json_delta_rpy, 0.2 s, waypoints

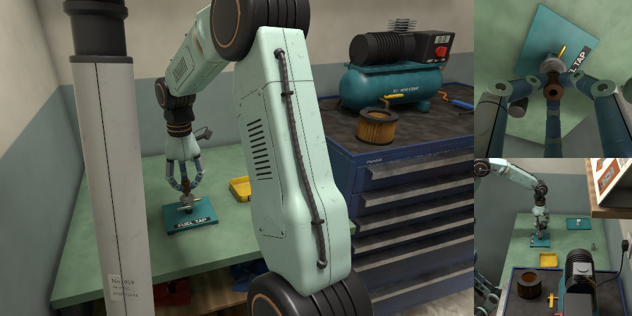R 368 275 111, 0 0 -100, -92 -40 0, 15, tips 0 -15 146, 13 8 146, -14 9 146. Base. Camera -293 58 557, 87 10 -48, 11 -99 -1

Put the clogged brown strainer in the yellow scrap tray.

{"arm": {"position": {"x": 5.9, "y": -7.4, "z": 27.0}, "rotation": {"roll": 0.0, "pitch": 0.0, "yaw": -1.0}, "grip": 0.01, "thumb": {"thumb_x": 0.0, "thumb_y": 11.8, "thumb_z": -6.1}, "index": {"index_x": -14.9, "index_y": -8.9, "index_z": -9.0}, "middle": {"middle_x": 16.0, "middle_y": -10.0, "middle_z": -9.4}}, "base": {"forward": -0.1, "left": -0.2, "turn_left": 0.0}}
